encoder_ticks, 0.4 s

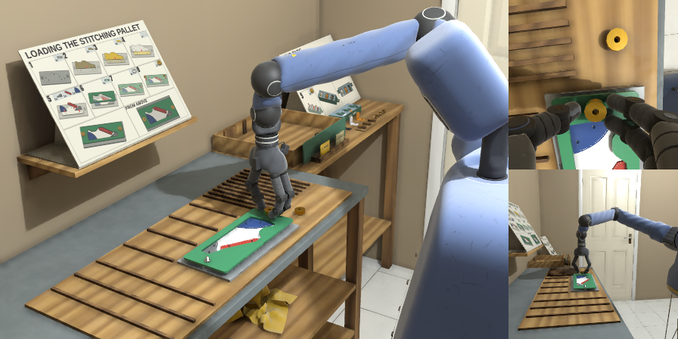R joints 128 54 -128 112 -77 18 -26, 691 -399 61, -1 0 -100, -98 18 1, 32, tips 0 -28 176, 15 27 178, -15 26 178. Torso joints 476. Base. Camera -132 906 826, 51 -77 -39, -84 -54 -3
3504,2658,592,3323,1177,2248,1748,32,0,-28,176,15,27,178,-15,26,178,476,0,0,2048

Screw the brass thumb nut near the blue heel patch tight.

3522,2650,563,3328,1199,2254,1257,32,0,-28,176,15,27,178,-15,26,178,477,0,0,2048
